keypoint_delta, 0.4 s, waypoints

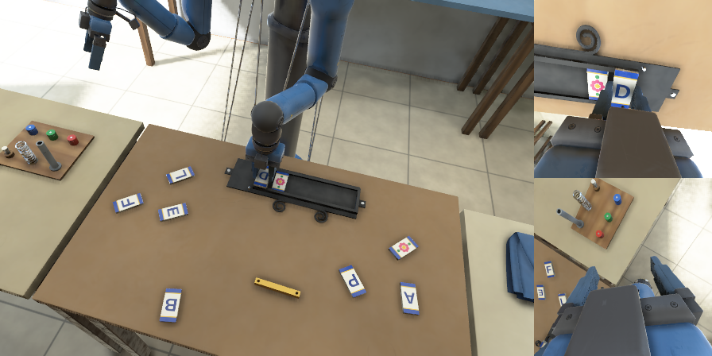R -469 628 891, -39 88 -27, -43 8 90, 94. L 37 802 618, 1 100 0, -96 1 29, 36. Base. Camera 843, 5 80 60, 100 -6 0

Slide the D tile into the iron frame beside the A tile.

R500500500 L452514524506499496488501505 B500500500
